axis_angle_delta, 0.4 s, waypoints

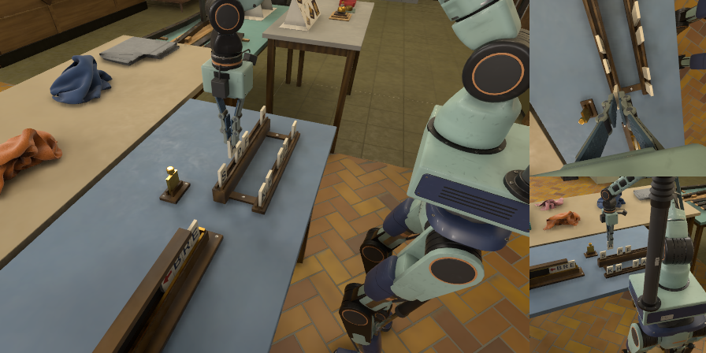R 518 158 173, 1 -1 -100, -99 -17 -1, 7. Base. Camera 149 693 612, 34 -67 -66, -88 -47 2

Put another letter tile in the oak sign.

position: -3.4 15.8 -3.3; rotation: 1.00 -0.09 -0.01 0.7; gripper: 0.0
base: 0.0 0.0 0.0
